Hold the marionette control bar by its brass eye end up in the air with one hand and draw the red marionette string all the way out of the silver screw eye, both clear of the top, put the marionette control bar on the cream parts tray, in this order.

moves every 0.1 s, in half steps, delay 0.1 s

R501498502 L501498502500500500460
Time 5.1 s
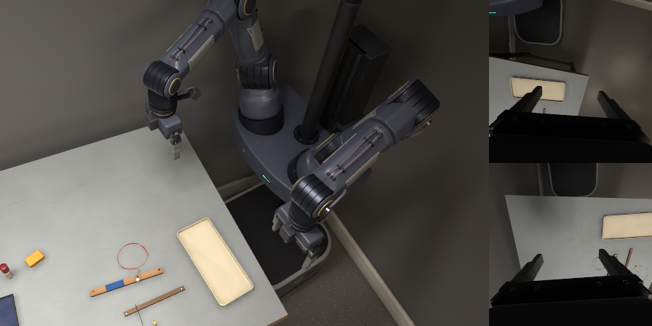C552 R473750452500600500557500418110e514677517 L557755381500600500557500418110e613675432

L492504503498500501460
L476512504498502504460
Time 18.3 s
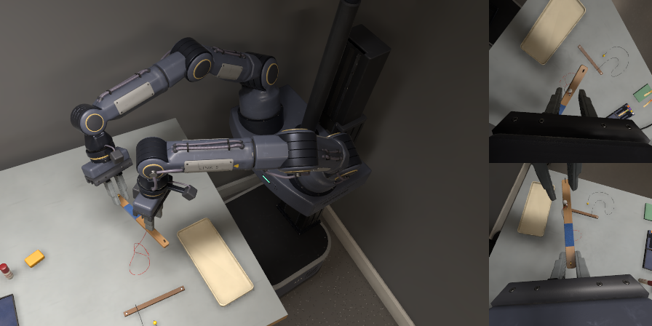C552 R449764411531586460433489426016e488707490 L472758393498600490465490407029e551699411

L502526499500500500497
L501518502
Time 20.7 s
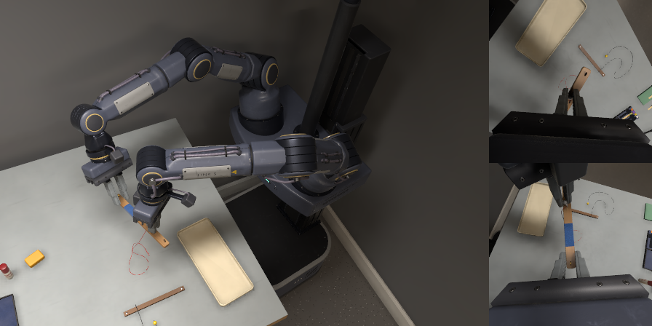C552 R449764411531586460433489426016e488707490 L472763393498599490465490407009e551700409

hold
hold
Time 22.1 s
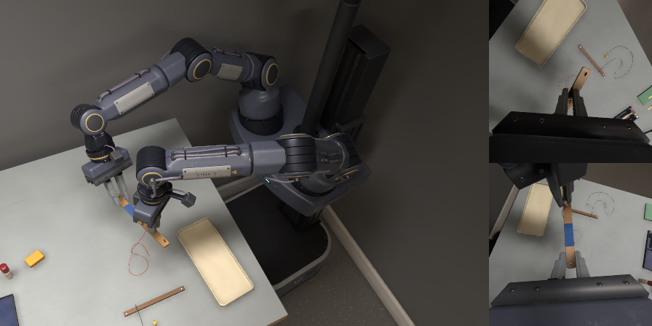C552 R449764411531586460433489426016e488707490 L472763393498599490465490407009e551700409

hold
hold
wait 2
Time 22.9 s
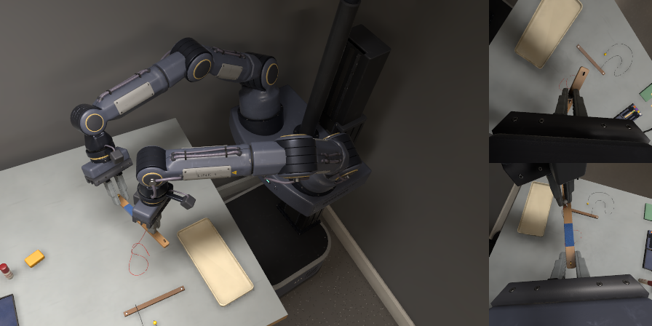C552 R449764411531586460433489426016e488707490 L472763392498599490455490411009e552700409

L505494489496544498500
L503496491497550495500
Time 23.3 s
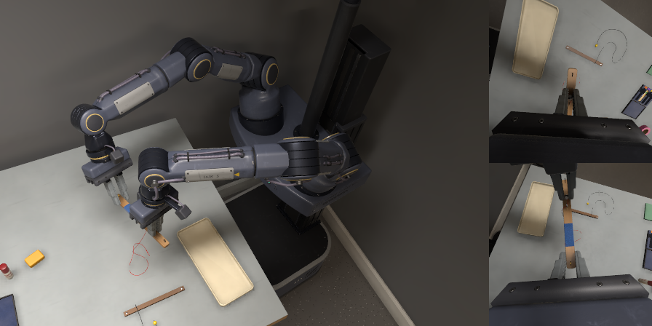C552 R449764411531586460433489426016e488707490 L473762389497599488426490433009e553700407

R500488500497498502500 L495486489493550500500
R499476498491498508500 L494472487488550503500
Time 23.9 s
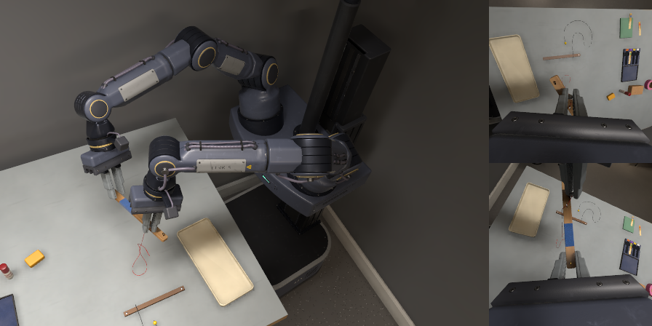C552 R447751409520582446441467427016e491699496 L470747385478594475406473480009e561694408

R487410485465490526500 L488400496463536520500
R485408486463492528500 L489400495462534516500
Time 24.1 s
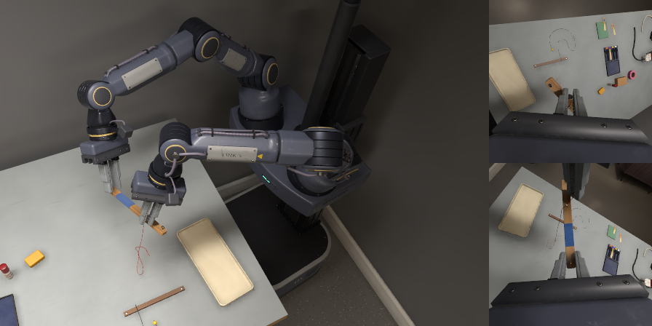C552 R445741407515576437447452430016e492695500 L469737384467588466407464497009e566690410

R487408485462490526500e510474532 L487398499460534513500
R485406486460490527500 L487394499456534510500
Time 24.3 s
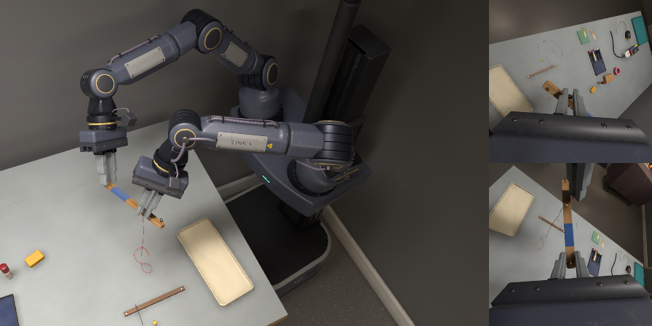C552 R444732406510568428455438436016e494692504 L467727384459581459409461513009e570687412

R488402482460490527500 L488392501454532507500
R489402483459490525500 L491392504455528504500
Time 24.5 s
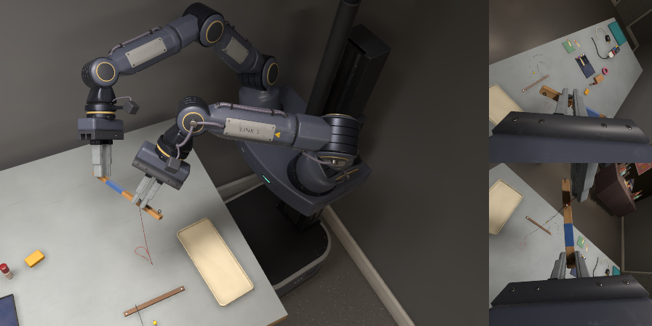C552 R442722403507558419464425444016e494690507 L466715384451572451413462531009e572685414

R487400485456488525500 L489390505454526500500
R486396483455488526500 L488386508452524497500
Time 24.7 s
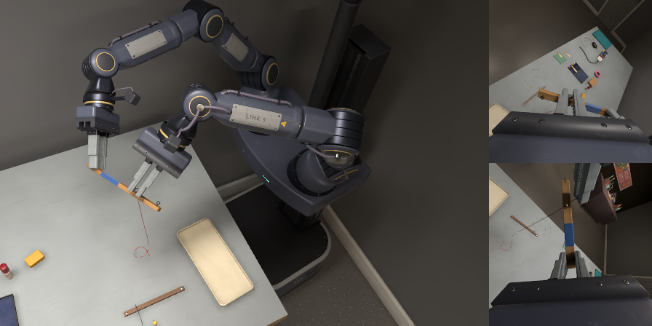C552 R441711401506545411474415455016e493690510 L465704384446564445417468545009e573683416

R486396483455490526500 L488386508449518493500
R489402483455490523500 L490390510451514492500
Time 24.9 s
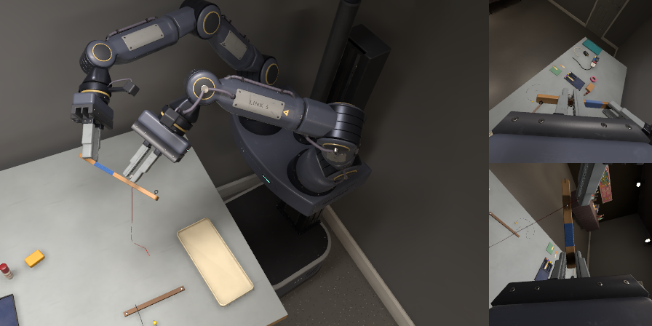C552 R439701400506531405484407468016e490690512 L463692385443554439420479556009e572682419

R490426485459488518500 L491394508455510494500
R492468488469490514500 L494406509464508500500e483500514
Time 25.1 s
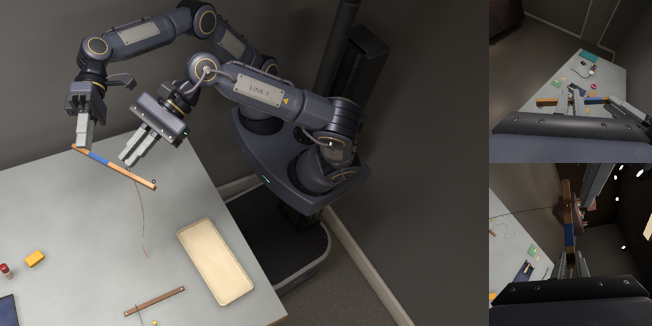C552 R438692398508517402492402482016e487693512 L462681386441545433422491562009e570682422

R496518491480492509500 L496412505470506509500
R501560494491494504500 L499420503476506514500
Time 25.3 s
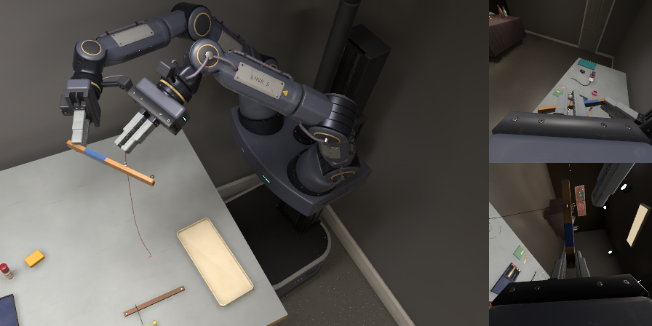C552 R437693397510509401496401490016e484695512 L461672386439536430424497565009e569681423

R502584496498494501500 L504422502479506519500
R501592497500494500500 L504424502480506521500
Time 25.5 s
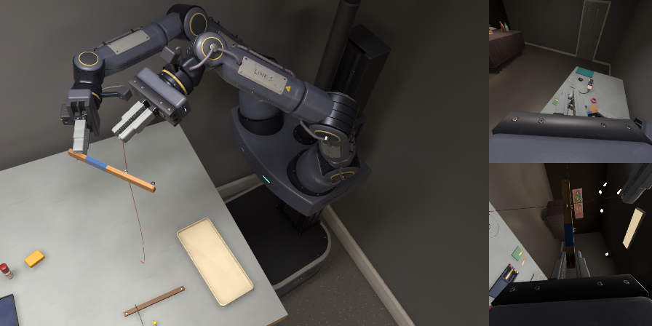C552 R437701396512508401497400491016e482697513 L461663387435527429425497566009e570681424

R502594496500492500500 L504426502480506521500
R501594497500494500500 L504426502482506520500
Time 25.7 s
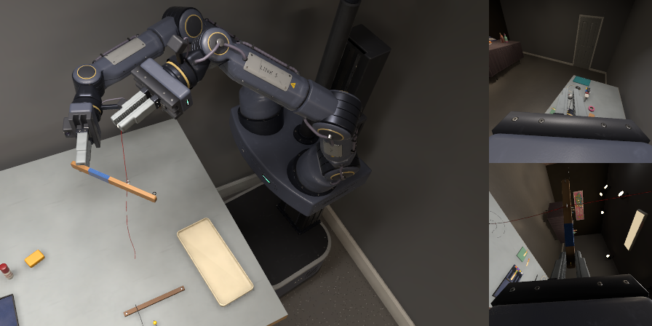C552 R437712396515508401497400491016e479700514 L461656387432517428427496568009e572680424

R502592496500494500500 L504428502482506520500
R502590496500494500500e474538486 L504426502480504521500
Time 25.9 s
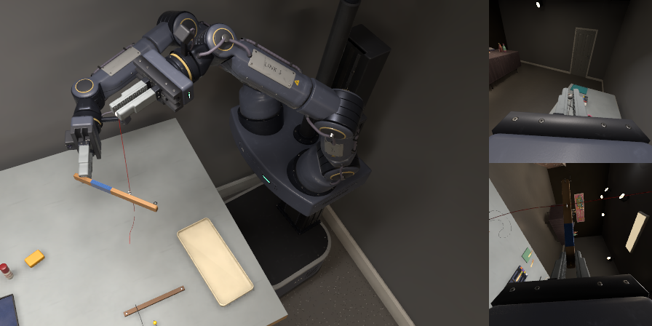C552 R437721395517508402497400491016e475704513 L461648387430508429429496570009e573680425

R501592497500494500500e474542484 L504426502480504521500
R502592496500494500500 L502426503481506518500
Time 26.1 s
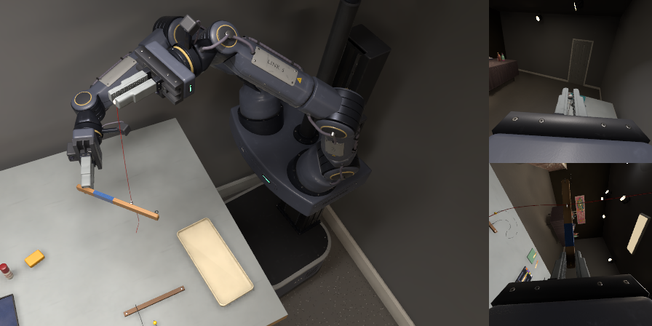C552 R437731394519508402498400491016e473708512 L462640387429497430430496571009e573679425

R501594497500494500500 L502426503481506518500
R502590496500494500500 L504426502480506521500
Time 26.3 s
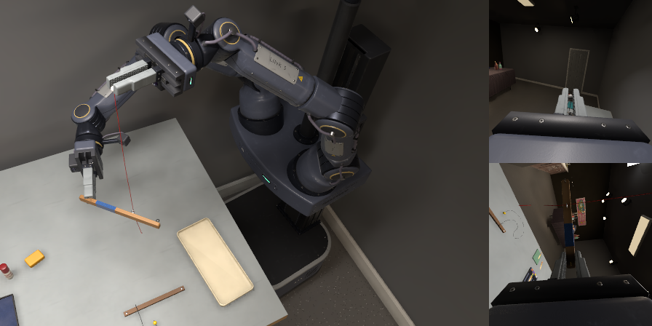C552 R436742394521508403498400491016e470713511 L462632387428488432432496573009e572679426

R501584497500494500500 L505432504482506520500
R502580496 L507434503482506517500
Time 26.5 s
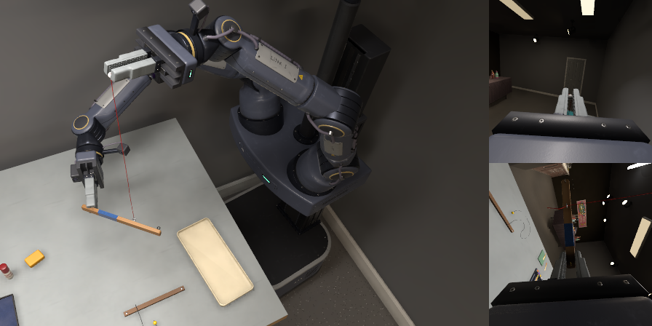C552 R436751393523508403498400491016e467719509 L462625387427478435434496575009e571679426

R502560499498498501500 L504452502486504512500
R502538499500498500500 L504468502491502508500
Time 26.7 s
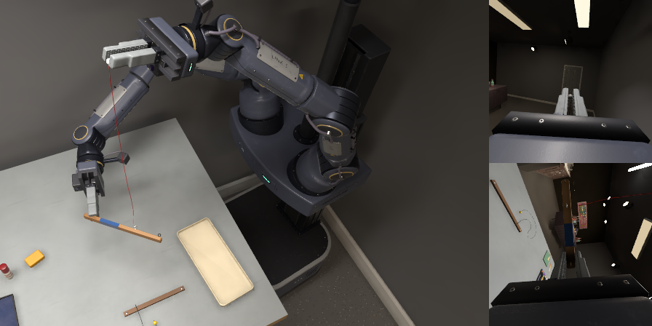C552 R436758393524508403498400492016e466724508 L462620387427472437435497576009e570680426

R503516501500498500500 L504482502496500505500
L504492502498500504500
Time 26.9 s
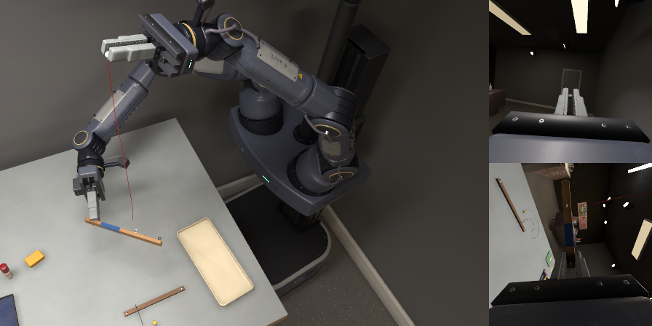C552 R436761393525508403498400491016e465725508 L462618387428469438436497576009e569680426

hold
R501498502
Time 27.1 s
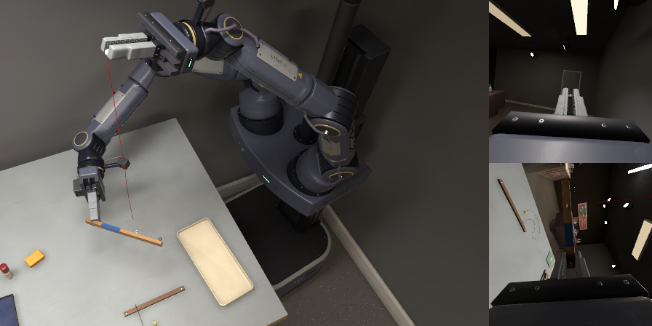C552 R436761393525508403498400492016e465725508 L462618387428468438436497576009e569680426

hold
hold
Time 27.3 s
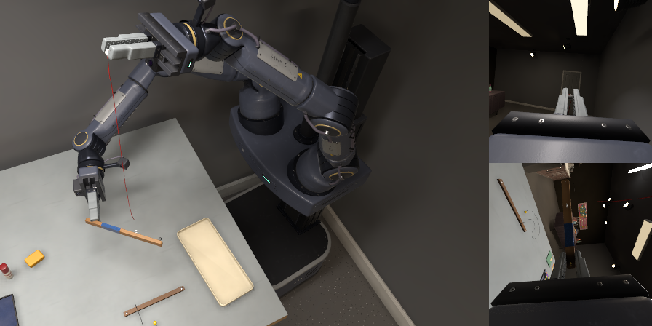C552 R436761393525508403498400491016e465725508 L462618387428468438436497576009e570680426

hold
hold
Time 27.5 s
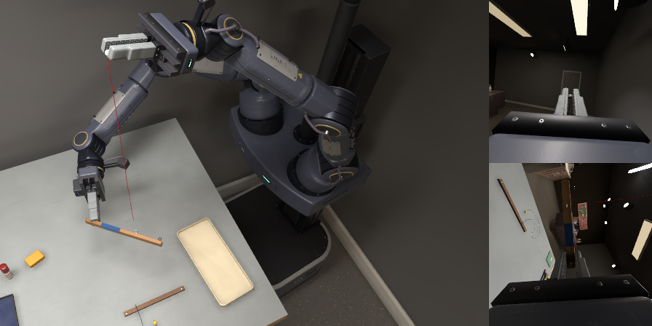C552 R436761393525508403498400491016e465725508 L462618387428468438436497576009e570680426

hold
hold
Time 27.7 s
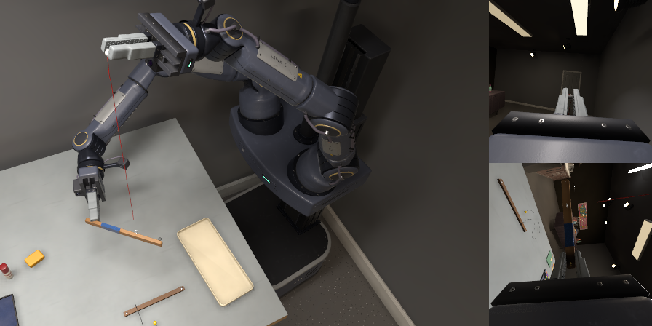C552 R436761393525508403498400491016e465725508 L462618387428468438436497576009e570680426

hold
hold
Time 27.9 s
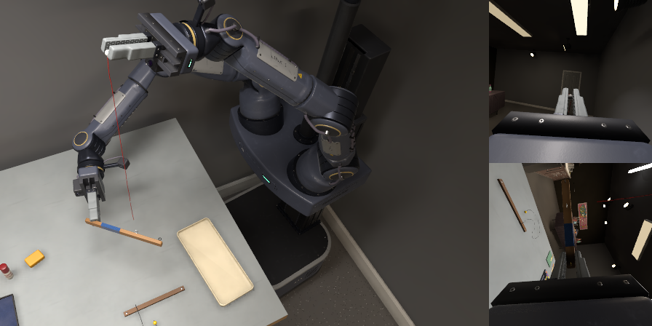C552 R436761393525508403498400491016e465725508 L462618387428468438436497576009e570680426

hold
hold
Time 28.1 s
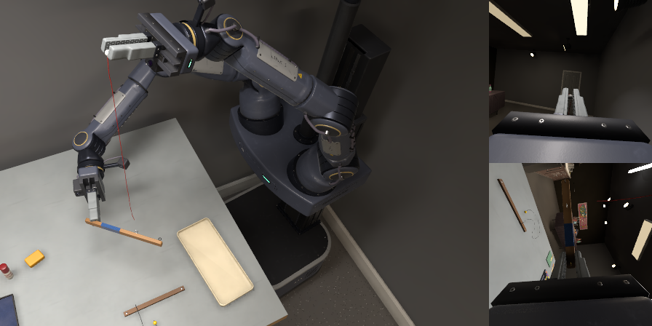C552 R436761393525508403498400491016e465725508 L462618387428468438436497576009e570680426

hold
hold
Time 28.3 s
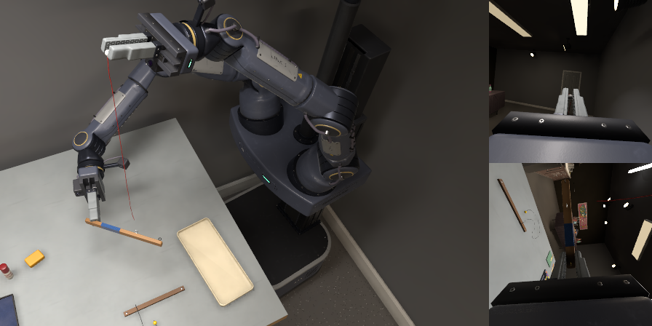C552 R436761393525508403498400491016e465725508 L462618387428468438436497576009e570680426

hold
hold
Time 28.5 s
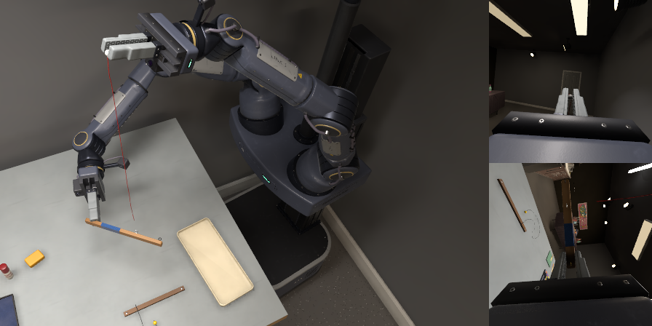C552 R436761393525508403498400491016e465725508 L462618387428468438436497576009e570680426

hold
hold
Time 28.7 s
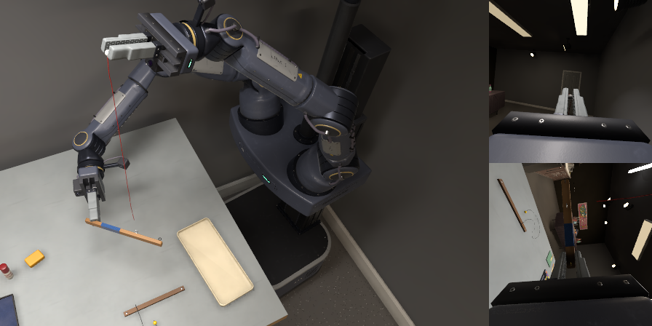C552 R436761393525508403498400491016e465725508 L462618387428468438436497576009e570680426

hold
hold
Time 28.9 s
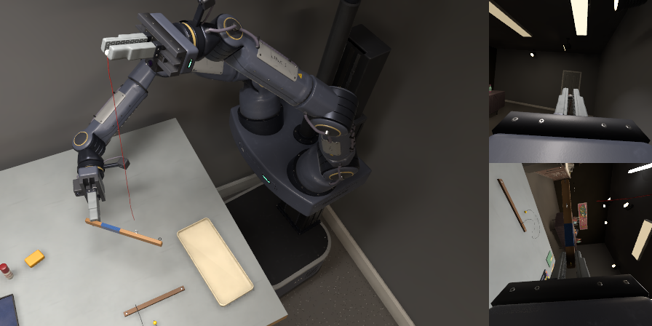C552 R436761393525508403498400491016e465725508 L462618387428468438436497576009e570680426

hold
hold
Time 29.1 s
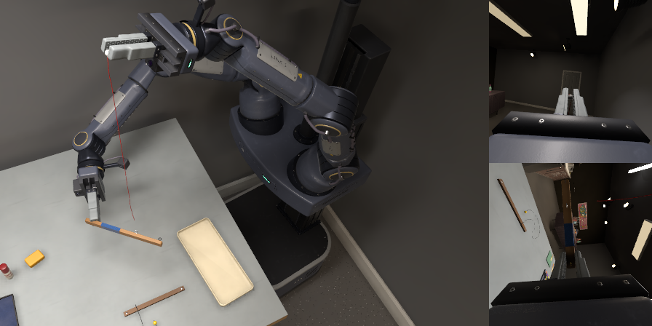C552 R436761393525508403498400491016e465725508 L462618387428468438436497576009e570680426

R511504502505502497500 L496504498502502496500
R523514506512506492500 L485512493504504492500
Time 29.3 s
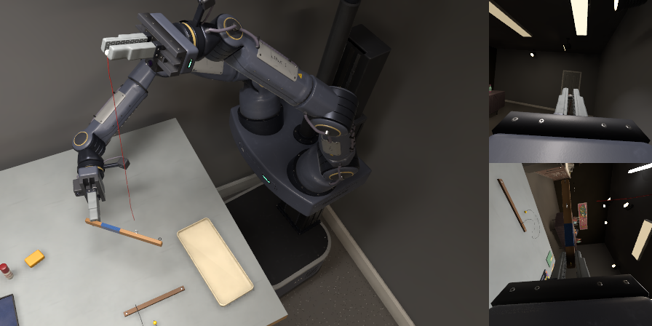C552 R437761393524509403497401490016e465725508 L461618387427469438436497577009e569680426

R540526512521510485500 L475528485507504485500
R556540518530514477500 L468544481511506480500e464522486
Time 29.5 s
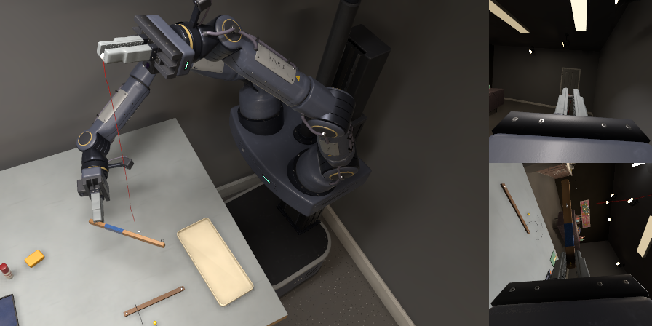C552 R441764394521515403492402483016e467720510 L459621385425475439437498578009e566681426

R565544521535516474500 L464562479513508477500e468522481
R571548522540516473500 L463580477512508475500e475520478
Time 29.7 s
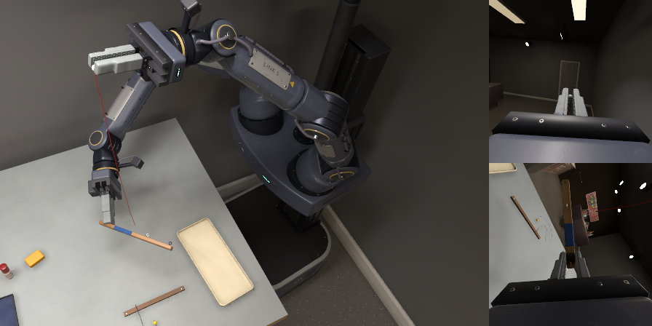C552 R447769396518525405481406472016e469714511 L454627383422484440439500579009e563684424

R573548522540518473500 L465592480512508475500e487516475
R573548522540518473500 L466606482515508475500e495516472
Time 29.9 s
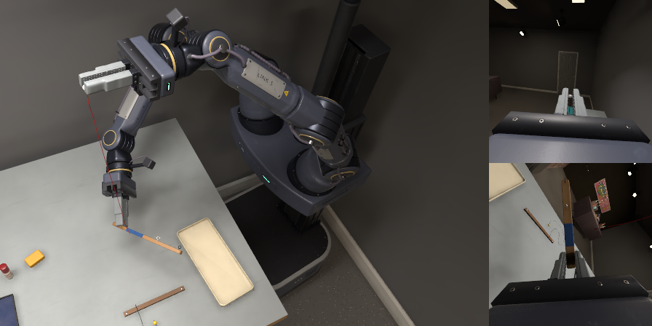C552 R455774398515537408469413461016e473708511 L450637381419494442442502581009e562685421

R572544524538518474500 L472614483515508475500e501514470
R571540522538516474500 L475620485512508475500e506516469
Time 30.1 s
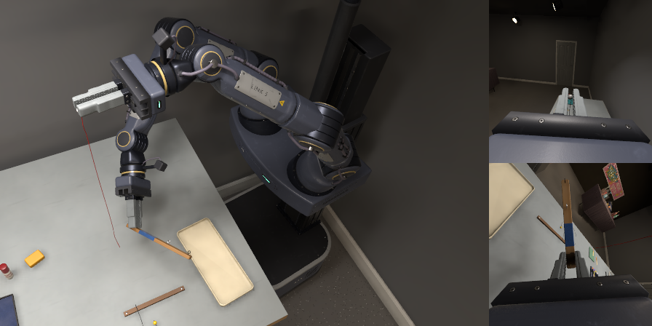C552 R462779401513548413458423452016e478703509 L447649379417504444444503583009e563686418

R567536520535516474500 L480620489511508478500e506514469
R563534518532514476500 L483620492513506479500e507514471
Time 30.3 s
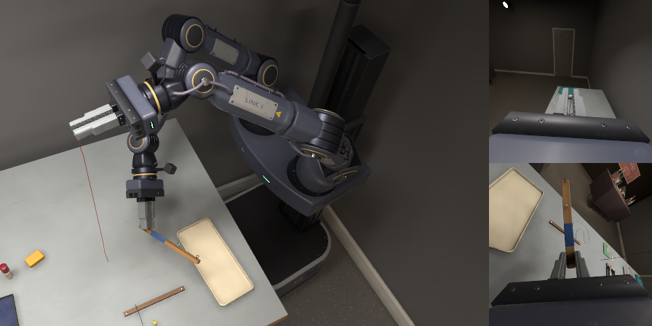C552 R469783403513557419448434445016e484699505 L444662377416514447447504585009e564688415

R561532519531514479500 L485624493513506479500
R560530517531514479500 L489624495511506478500
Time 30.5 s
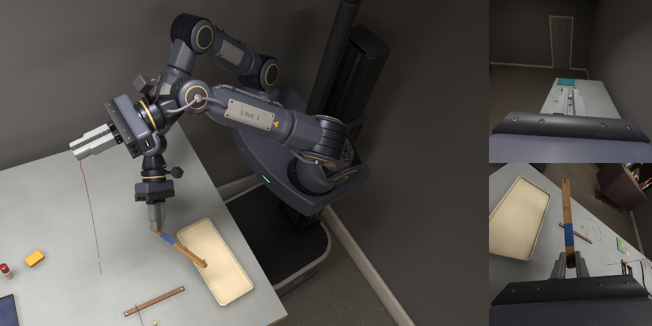C552 R475787404514565426440445441016e491696501 L442675376417522449449504586009e565689412

R557528517531514479500 L496622498510506479500
R555528516530514480500 L498622501509506482500
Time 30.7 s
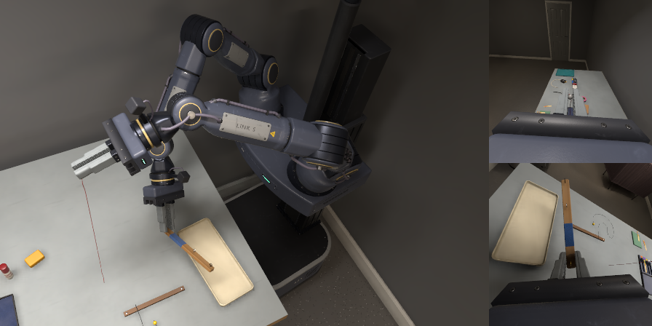C552 R482790406516572433433457439016e497693497 L441689376418531452451505587009e566690410

R555524516527514479500 L500622500510506483500
R553522514525512480500 L499622503510506483500
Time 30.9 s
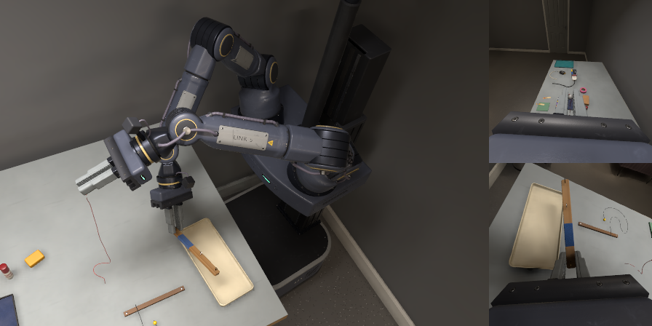C552 R487793407518577439428469439016e503693493 L441702375419537455453504588009e567691408

R551522514526512482500 L501626504509506482500e494526473
R548518513526512482500 L502624503509506482500
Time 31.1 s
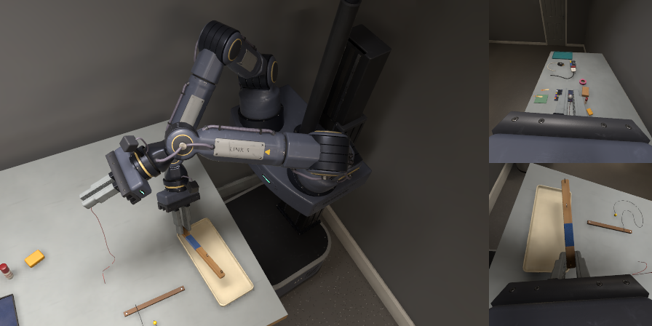C552 R493795409521582446423480439016e509693489 L441716376420544458455504589009e566694405

R545514513522510483500 L501614502509506484500
R541512511520510484500 L501606504507506485500
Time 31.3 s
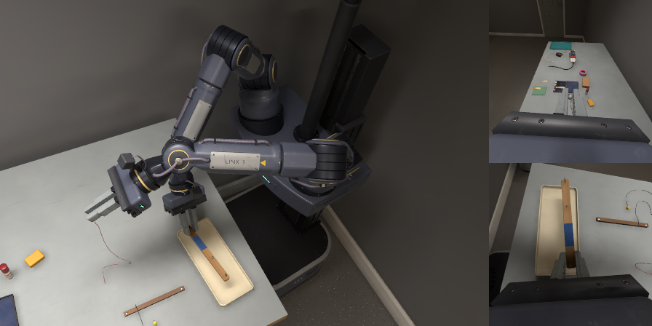C552 R497797410524585453420490441016e513693486 L441728375422550462458504591009e565696403

R532510507517508489500 L501578504505504489500
R521508505510504493500 L502546503503502493500
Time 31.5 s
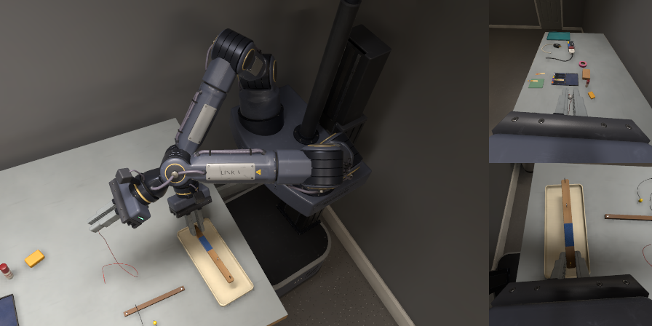C552 R501799410527586457418498444016e515694484 L441737376424554464459504591009e564698401

R511506505 L502522503
R502504503
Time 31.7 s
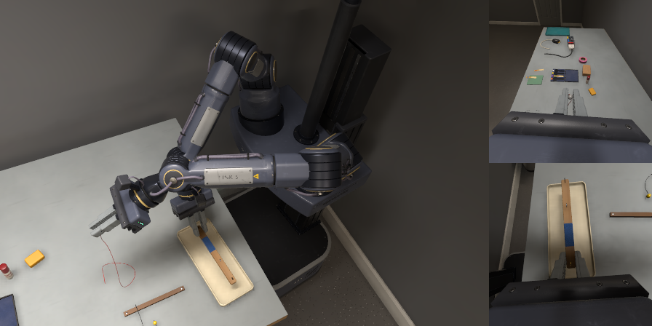C552 R502799411528587459417500444016e516694483 L441740376425555464460504591009e564699401

hold
L501498502
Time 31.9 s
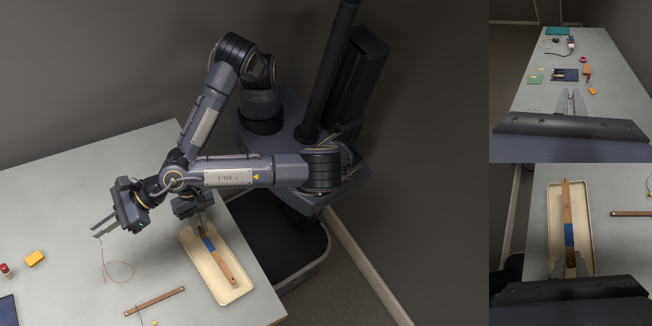C552 R502800411528587459417500444016e516694483 L441740376425555464460504591009e564699401

hold
hold
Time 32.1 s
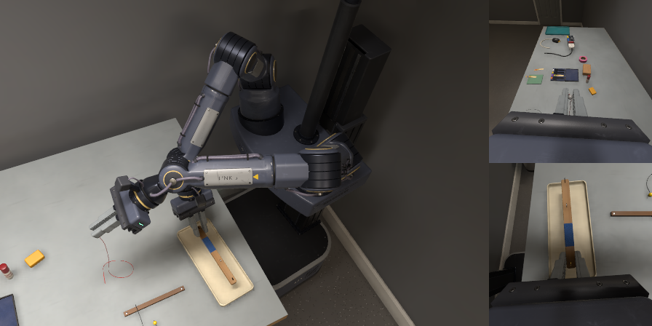C552 R502800411528587459417500444016e516694483 L441741375425555464460504591009e564699401

hold
hold
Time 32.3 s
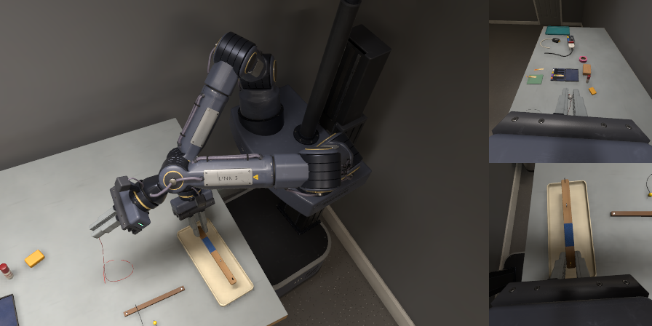C552 R502800411528587459417500444016e516694483 L441740375425555464460504591009e564699401

L501496504
hold
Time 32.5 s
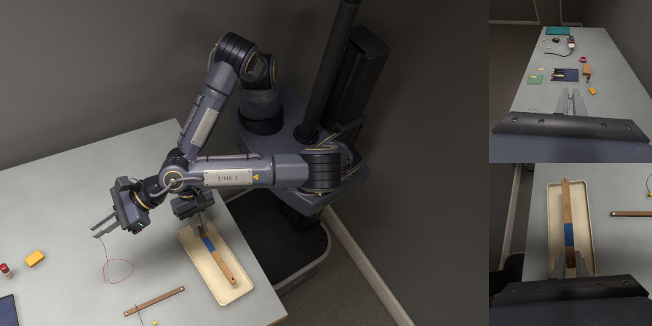C552 R502800411528587459417500444016e516694483 L441740376425555464460504591009e564699401

hold
hold
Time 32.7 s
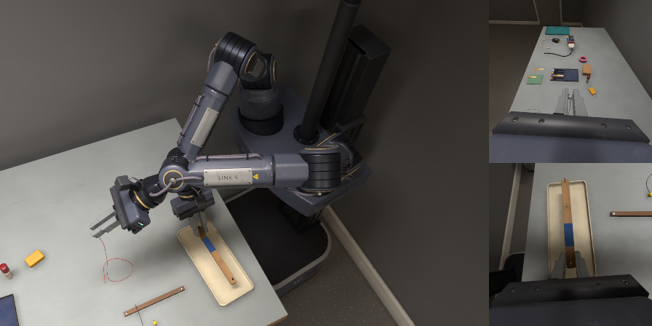C552 R502800411528587459417500444016e516694483 L441740376425555464460504591009e564699401

hold
hold
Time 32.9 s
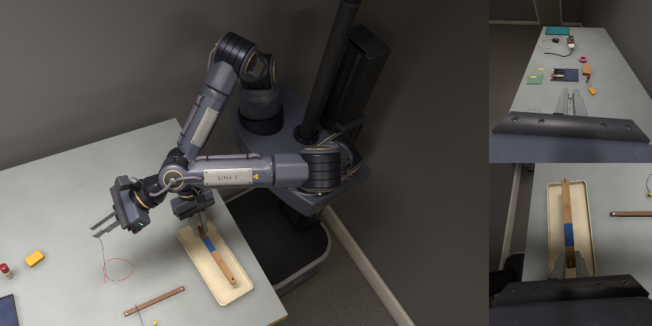C552 R502800411528587459417500444016e516694483 L441740376425555464460504591009e564699401

hold
hold
